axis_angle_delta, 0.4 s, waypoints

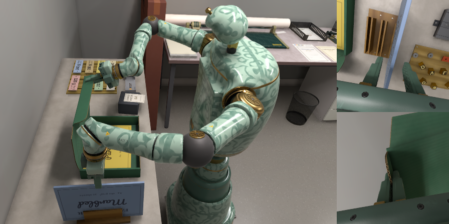R 615 -123 1139, 93 -1 -37, -37 0 -93, 2. L 538 355 1071, 0 -1 -100, -1 100 -1, 40. Base. Camera 436 915 1823, -14 -76 -63, -99 11 9

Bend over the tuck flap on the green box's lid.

right position: 0.3 -0.1 0.2; rotation: 0.08 1.00 0.00 6.0; gripper: 0.4
left position: -0.3 0.1 -2.5
